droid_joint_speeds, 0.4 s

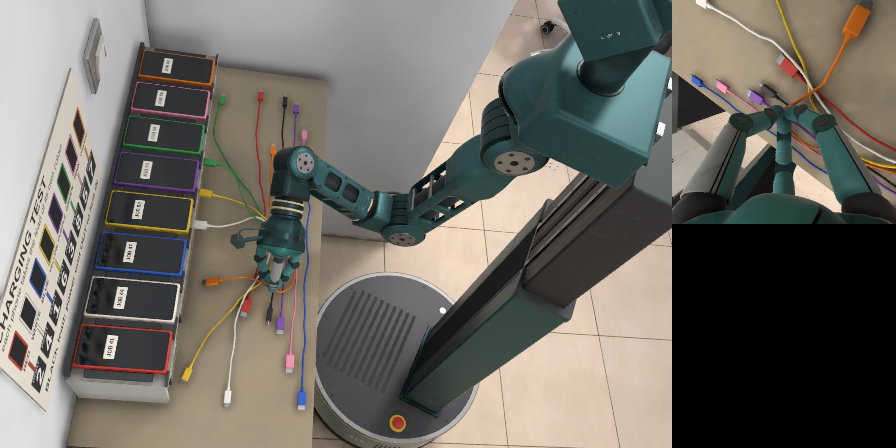R joints -16 10 112 71 -105 119, 350 248 52, -13 42 -90, 29 -85 -44, 0, tips 0 -8 154, 7 4 154, -4 3 154. Torso joints 663. Base. Camera 205 733 1228, 7 -49 -87, -89 -41 17

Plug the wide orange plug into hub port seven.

[0.31, -0.05, -0.14, 0.07, -0.19, -0.28, 1.00, 0.000, 0.000, 0.000, 0.000, 0.000, 0.000, 0.000, 0.000, 0.000, 0.000, 0.000, 0.000, 0.000]
